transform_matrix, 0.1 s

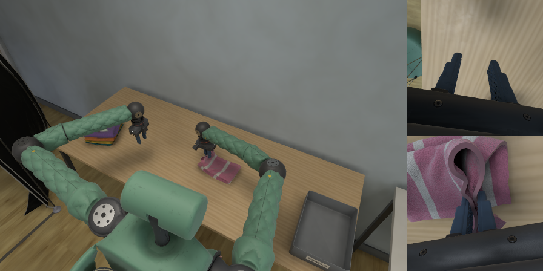R 798 253 74, 0 -19 -98, -1 98 -19, 9. L 590 568 241, 0 0 -100, 100 1 0, 38. Base. Camera -189 -260 1332, 63 35 -70, 49 -87 1
right matrix: -1.000 -0.013 -0.001 0.798 -0.013 0.982 -0.186 0.253 0.003 -0.186 -0.982 0.074; gripper: 0.009
left matrix: -0.010 1.000 0.003 0.590 1.000 0.010 0.000 0.568 0.000 0.003 -1.000 0.241; gripper: 0.038
base: 0.000 0.000 0.000

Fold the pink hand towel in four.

right matrix: -1.000 -0.012 0.005 0.798 -0.013 0.978 -0.210 0.256 -0.002 -0.210 -0.978 0.065; gripper: 0.004
left matrix: -0.010 1.000 0.003 0.591 1.000 0.010 0.000 0.568 -0.001 0.003 -1.000 0.241
